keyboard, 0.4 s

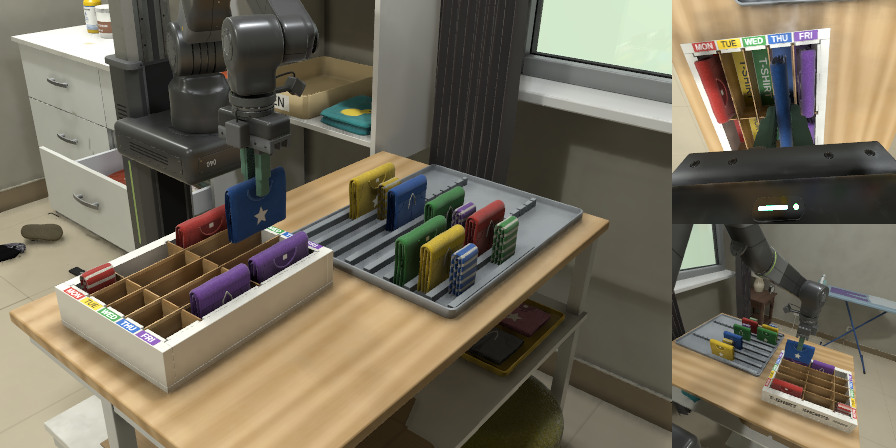R -122 441 999, 0 100 0, 78 0 -63, 15. Base. Camera 638, 0 45 89, 100 -1 0

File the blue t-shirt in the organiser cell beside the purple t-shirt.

> f14 x5
